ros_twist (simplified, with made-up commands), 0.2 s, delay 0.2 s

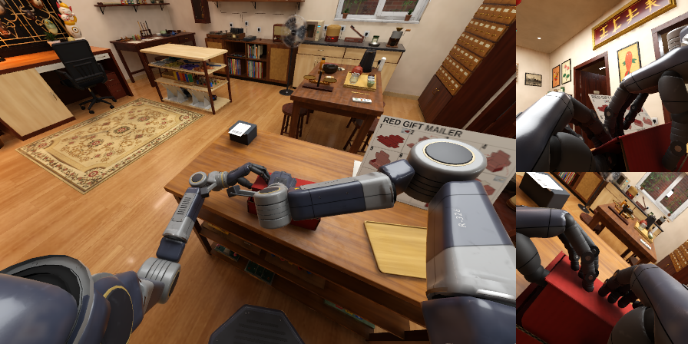R 472 2 936, 27 -4 -96, 95 -12 27, 65, tips 16 10 124, 21 90 126, 4 89 125, -12 90 122, -28 92 108. L 506 39 939, -12 -92 -38, -49 39 -78, 4, tips 16 -36 124, 21 -54 124, 9 -57 124, -13 -58 120, -28 -55 109. Base. Camera 114 12 1396, 69 10 -71, 14 -99 0

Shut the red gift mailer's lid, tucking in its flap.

right_twist: {linear: {x: -0.037, y: -0.008, z: 0.009}, angular: {x: 0.04, y: 0.13, z: -0.01}}
right_gripper: {position: 0.070}
right_thumb: {thumb_x: -0.003, thumb_y: -0.016, thumb_z: -0.002}
right_index: {index_x: -0.002, index_y: -0.005, index_z: -0.001}
right_middle: {middle_x: 0.000, middle_y: -0.005, middle_z: 0.000}
right_ring: {ring_x: 0.000, ring_y: 0.000, ring_z: 0.000}
right_little: {little_x: 0.000, little_y: 0.000, little_z: 0.000}
left_twist: {linear: {x: -0.002, y: 0.000, z: 0.001}, angular: {x: 0.00, y: 0.00, z: 0.00}}
left_gripper: {position: 0.000}
left_thumb: {thumb_x: 0.000, thumb_y: 0.000, thumb_z: 0.000}
left_index: {index_x: 0.000, index_y: 0.000, index_z: 0.000}
left_middle: {middle_x: -0.001, middle_y: 0.008, middle_z: -0.004}
left_ring: {ring_x: 0.000, ring_y: 0.000, ring_z: 0.000}
left_little: {little_x: 0.000, little_y: 0.000, little_z: 0.000}
cmd_vel: {linear: {x: 0.000, y: 0.000}, angular: {z: 0.00}}
